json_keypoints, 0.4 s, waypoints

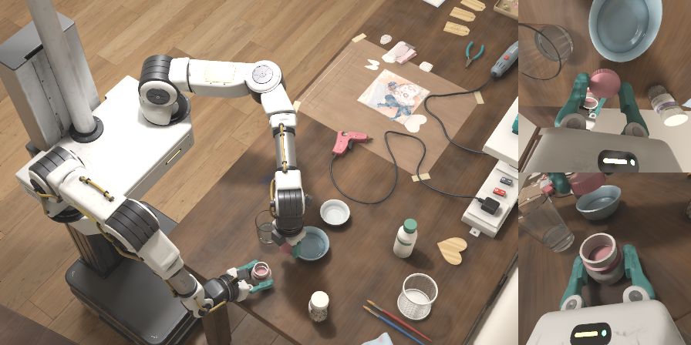R 496 6 21, 32 88 -34, 94 -34 0, 50. L 526 85 96, 0 0 -100, 98 -20 1, 42. Camera 973 -594 1573, -35 45 -82, 80 59 -2
{"right": {"points": [457.4, -99.5, 62.6, 463.0, 18.3, 21.2, 528.9, -5.6, 21.3]}, "left": {"points": [525.2, 85.7, 215.6, 556.2, 78.8, 95.8, 495.2, 91.5, 95.5]}}

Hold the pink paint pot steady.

{"right": {"points": [456.7, -99.6, 62.7, 466.2, 16.8, 21.2, 524.4, -4.5, 21.2]}, "left": {"points": [503.7, 26.7, 215.4, 531.9, 28.7, 95.4, 475.0, 23.5, 95.5]}}
